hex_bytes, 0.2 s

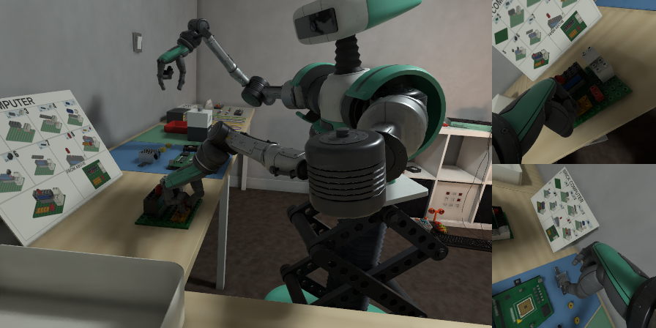R -245 93 1059, 1 100 0, -84 1 -54, 25, tips 15 19 124, 15 74 125, 6 44 74, -10 40 66, -21 39 60. L -135 353 679, -1 100 0, 99 1 -14, 0, tips 21 -44 80, 18 -45 124, 6 -44 74, -10 -40 66, -22 -38 60. Base. Camera 379, 2 31 95, 100 -6 0

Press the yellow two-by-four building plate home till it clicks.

800800800800800800BFF800800800800800800800800800800800800800800800805805787800800800FFF8008008007FE7EC7FA800800800800800800800800800800800800
